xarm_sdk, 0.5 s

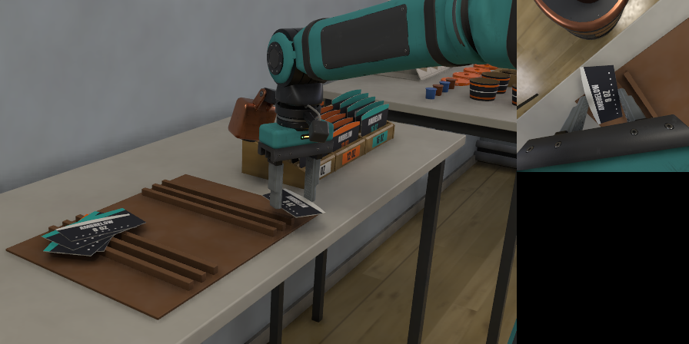R 442 -235 47, 0 1 -100, 47 88 1, 55. Camera 16 602 430, 48 -81 -34, -86 -51 2
arm.set_servo_cartesian([441.9, -234.6, 46.8, 179.4, -0.1, 152.1])
arm.set_gripper_position(424)

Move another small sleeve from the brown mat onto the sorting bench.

arm.set_servo_cartesian([394.3, -363.6, 33.8, 180.1, -0.1, 99.4])
arm.set_gripper_position(363)
